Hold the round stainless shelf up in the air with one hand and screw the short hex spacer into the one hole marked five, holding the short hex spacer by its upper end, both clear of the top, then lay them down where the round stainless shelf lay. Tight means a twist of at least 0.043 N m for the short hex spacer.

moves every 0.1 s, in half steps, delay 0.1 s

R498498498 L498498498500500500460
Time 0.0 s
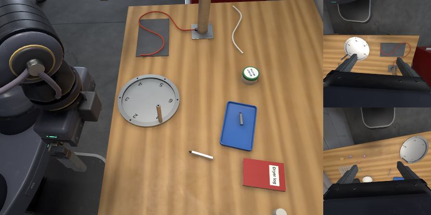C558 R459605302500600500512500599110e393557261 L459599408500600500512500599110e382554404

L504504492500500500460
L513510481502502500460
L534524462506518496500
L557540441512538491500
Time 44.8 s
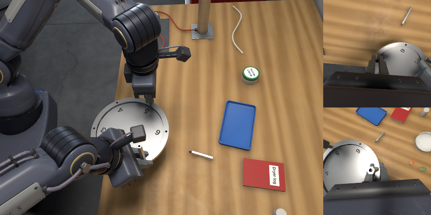C558 R481646306543586526542506409014e404573236 L482640345500600501497501400009e432583405

L498498500500500500500
hold
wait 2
L498498500500452500500
L498498500502402500500e491486488
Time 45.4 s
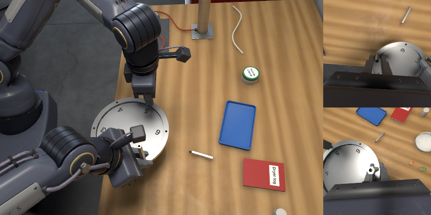C558 R481646306543586526542506409014e404573236 L482640345500600501497501400021e433583405

L498496498502384498500
L498498498500384498500
L496498500500386498500
L496498500500384500500e491484486
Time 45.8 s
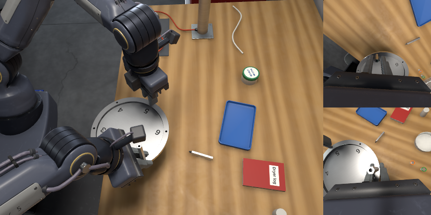C558 R481646306543586526542506409014e403573236 L482640345500600501569501427021e430578402

L498498500500384500500
L500498500500384498500
L498498500500386498500
L496498498500384500500e491486484
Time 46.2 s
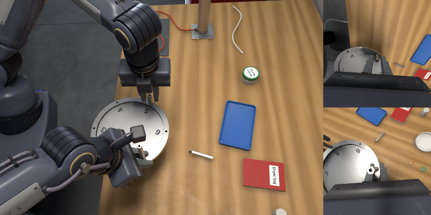C558 R481646306543586526542506409014e403573236 L482640345500600501600500506021e427574399

L496498500500386500500
L498498500502384500500
L498498500502386500500
L498496500500386498500e491490486
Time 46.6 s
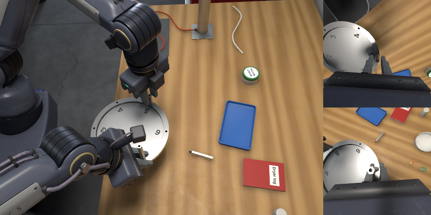C558 R481646306543586526542506409014e404573236 L482640345499600501559500581021e424570395

L498498500500384498500
L498500500500386498500
L498498500500386498500
L496498500500386500500
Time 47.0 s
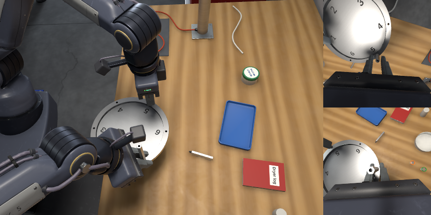C558 R481646306543586526542506409014e403573236 L482640344500600501476499597021e421567392

L498498500500386500500
L498498500500386498500e495492486
L498498500500384498500
L498498500500384500500
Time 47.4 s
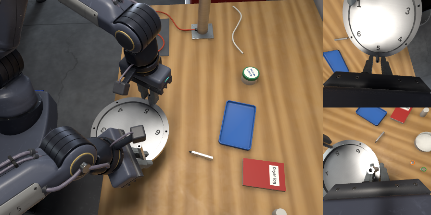C558 R481646305543586526542506409014e403573236 L482640344500600501410499545021e419565388

L498498500500386500500
L496498500502392498479
L496498500502434498500
L498498500500478500500
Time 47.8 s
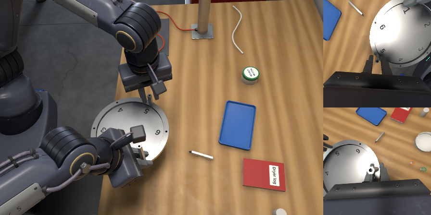C558 R481646305543586526542506409014e404573236 L482640344500600501408500461021e417563384

hold
hold
hold
L496498500500508500500
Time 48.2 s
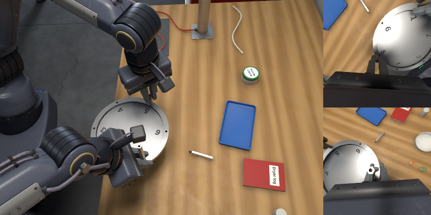C558 R481646306543586526542506409014e404573236 L482640344499600501412500452009e417562383

L496498500500548500500
L498498500500592500500e513512519
L498500500498612500500
L498500502498614502500
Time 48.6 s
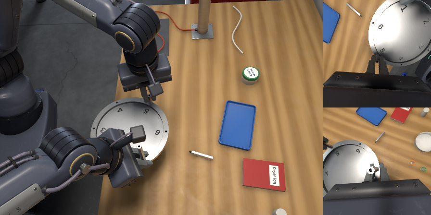C558 R481646305543586526542506409014e403573236 L482640344500600501401500486009e418563385

L498498500500614502500
L498498500500614500500
L498500500500616500500
L496500500500616502500
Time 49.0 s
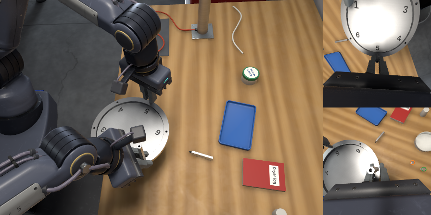C558 R481646305543586526542506409014e403573236 L482640344500600501426499567009e420565389

L498500500500616502500e517518521
L498498500500612500500
L498498500500614500500
L496500500500616502500
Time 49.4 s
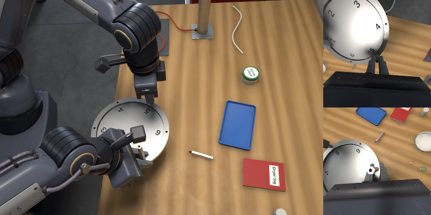C558 R481646305543586526542506409014e404573236 L482640345500600501504499600009e422568393

L496500498500616502500
L498500498500616500500e519520517
L498500498500614500500
L498500500500616502500
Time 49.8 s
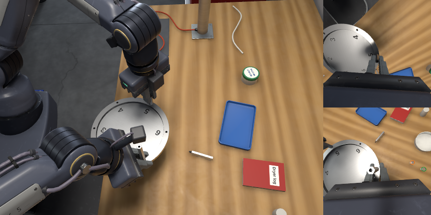C558 R481646305543586526542506409014e403573235 L482640345500600501579500562009e425571397

L496500498500614502500
L496498498500616500500
L496500498500616500500e519526515
L498500498500616500500
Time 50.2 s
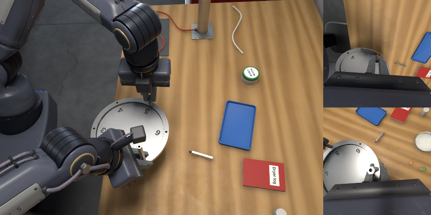C558 R481646305543586526542506409014e403573235 L482640345500600501598500480009e427575400

L498500498498616502500
L496498498500614502500
L496498498500616500500e519526511
L498500498498608500512
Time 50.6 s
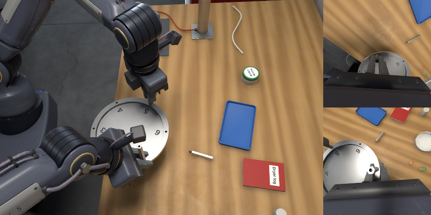C558 R481646305543587526542506409014e403573236 L482640345499600501547501412009e431580403

L498500498498566500500
L498500500500522500500
hold
hold
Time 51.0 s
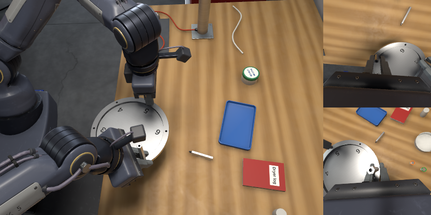C558 R481646306543586526542506409014e404573236 L482640345500600501497501400021e433583405

hold
L496498500500452500500
L496498500500402500500
L496496500502384500500e489482486
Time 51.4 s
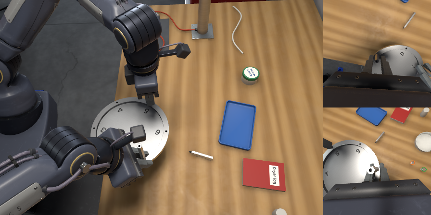C558 R481646306543586526542506409014e404573236 L482640345499600501522501402021e432582405

L498498500502386500500
L498498500500386498500
L498498500500384498500
L496498500500384500500
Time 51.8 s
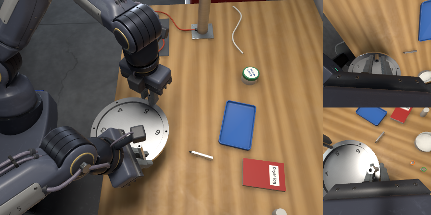C558 R481646306543586526542506409014e403573236 L482640345500600501589501453021e429577402

L498498500500384500500e493486486
L498498500502384500500
L498498500502386500500
L496496500502384498500
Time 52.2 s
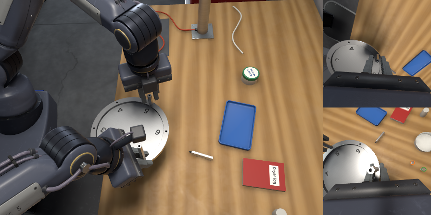C558 R481646306543586526542506409014e404573236 L482640345499600501593501538021e426573398

L496496500500384498500
L498498500500386500500e493492486
L498498500500386500500
L498500500500384500500
